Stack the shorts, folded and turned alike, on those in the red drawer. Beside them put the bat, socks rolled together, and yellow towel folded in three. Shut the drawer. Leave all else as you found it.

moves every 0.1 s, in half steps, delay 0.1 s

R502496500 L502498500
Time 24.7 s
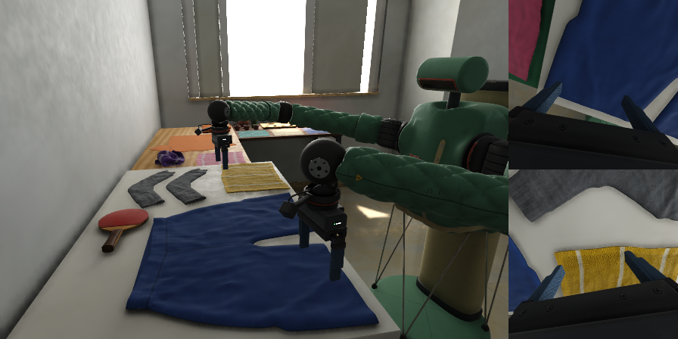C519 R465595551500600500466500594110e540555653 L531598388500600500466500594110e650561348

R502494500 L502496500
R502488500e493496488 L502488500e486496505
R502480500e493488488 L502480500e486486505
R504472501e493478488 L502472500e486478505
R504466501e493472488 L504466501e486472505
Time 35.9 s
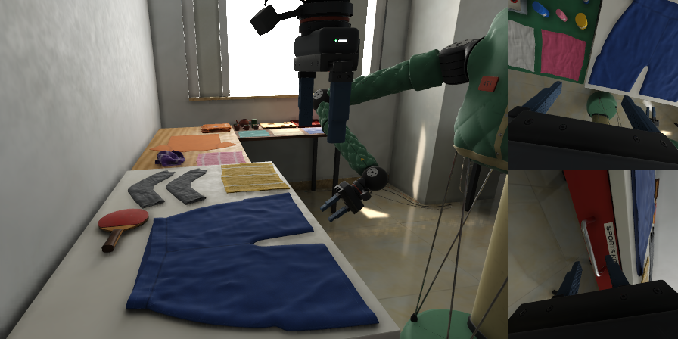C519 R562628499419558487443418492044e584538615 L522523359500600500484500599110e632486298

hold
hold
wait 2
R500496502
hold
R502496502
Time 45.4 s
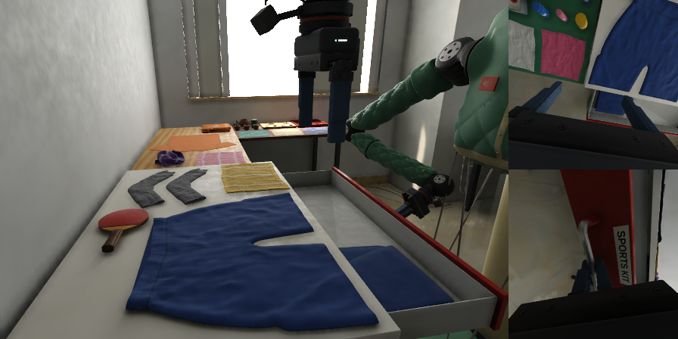C519 R628639509419557487444418491012e623575626 L522523359500600500484500599110e632486298

R524494502
R524494502e514504504
R524494502e517504507
R526494502e517504507
R526494502e515504504
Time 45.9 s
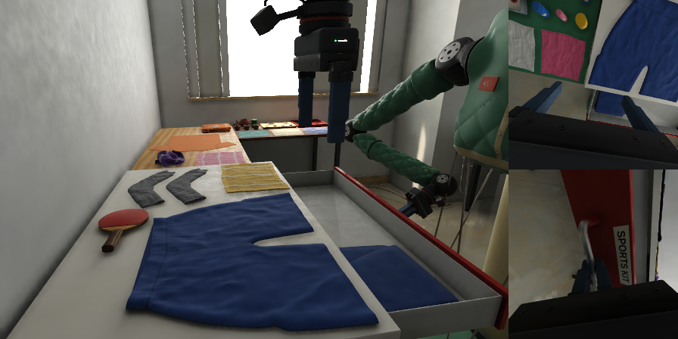C519 R631639510419557488444418491012e626577627 L522523359500600500484500599110e632486298

R526494502e514504504
R524494502e514504504
R524494502e514504504
R526494502e514504504
R526494502e510502502
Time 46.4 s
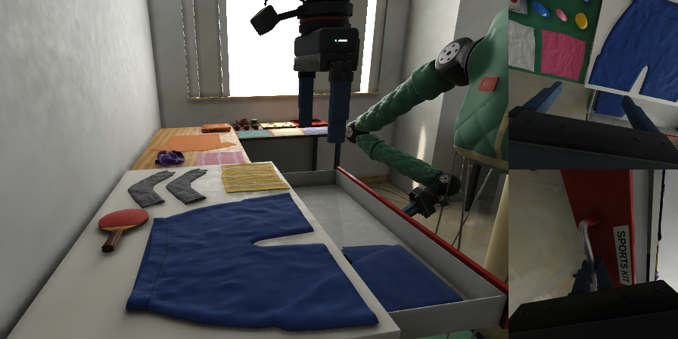C519 R634639510419557488444418491012e630578628 L522523359500600500484500599110e632486298

R524494502
R524494502
R524494502
R528494502
R502498500500500500500
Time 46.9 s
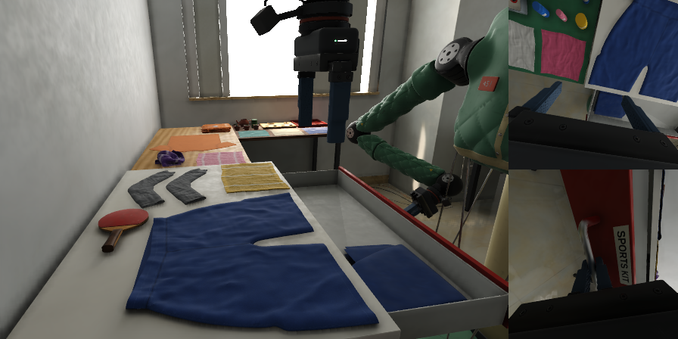C519 R636639511419557487444418491012e632579629 L522523359500600500484500599110e632486298

R502496498
hold
hold
hold
hold
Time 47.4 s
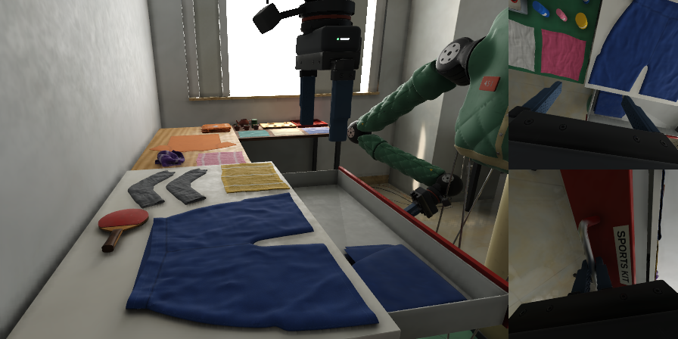C519 R636639511419557488444418491012e632579629 L522522359500600500484500599110e632486298

R504496499498500498528
R504494499
hold
hold
hold
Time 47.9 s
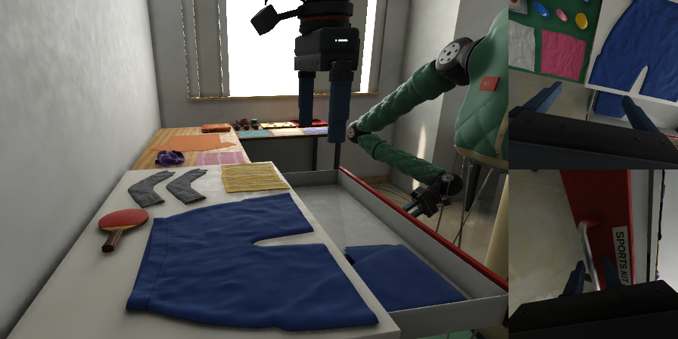C519 R637638511419557487443418491040e632579629 L522523359500600500484500599110e631486298

hold
hold
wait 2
R508494501
R514490502500500500503
R520486503
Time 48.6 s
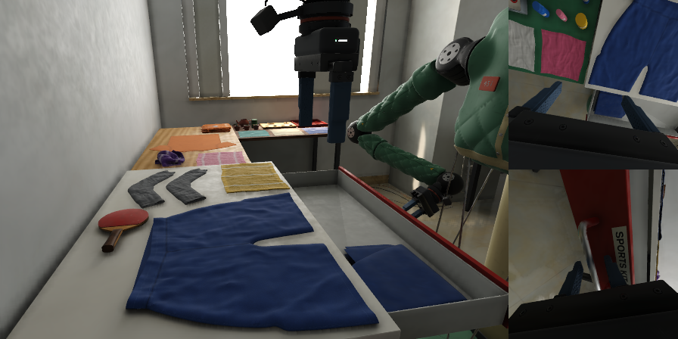C519 R638638511419558487443418491040e632579629 L522523359500600500484500599110e631486298

R523482506500500502504e517502507
R525482506e519502507
R524484504500500500500e514502504
R512490502
hold
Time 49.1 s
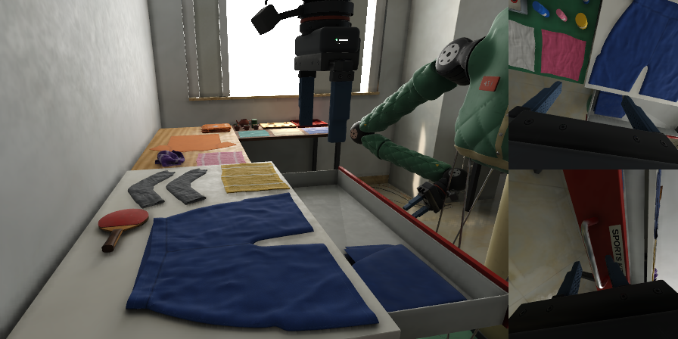C519 R643634511419557487443418491044e637580630 L522523359500600500484500599110e631486298

R502498500
hold
hold
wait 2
R504500503
hold
